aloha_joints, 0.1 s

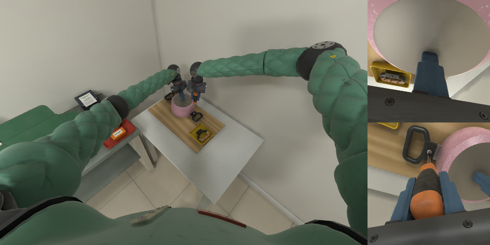R joints 84 19 -114 78 89 -63 69, 853 -11 954, 0 0 -100, 14 99 0, 29. L joints 57 13 -62 44 -102 85 73, 927 76 865, -28 -32 -90, 76 -65 0, 0. Torso joints 912. Base. Head 5 53. Camera 140 6 1662, 58 5 -81, 8 -100 0
[0.986, 0.224, -1.083, 0.762, -1.776, 1.492, 1.266, 0.00, 1.467, 0.326, -1.987, 1.360, 1.556, -1.103, 1.200, 0.26, 0.912, 0.000, 0.000, 0.000, 0.082, 0.934]

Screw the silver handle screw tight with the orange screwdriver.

[0.983, 0.219, -1.085, 0.751, -1.781, 1.481, 1.257, 0.00, 1.468, 0.325, -1.990, 1.356, 1.561, -1.102, 0.733, 0.00, 0.913, 0.000, 0.000, 0.000, 0.080, 0.932]
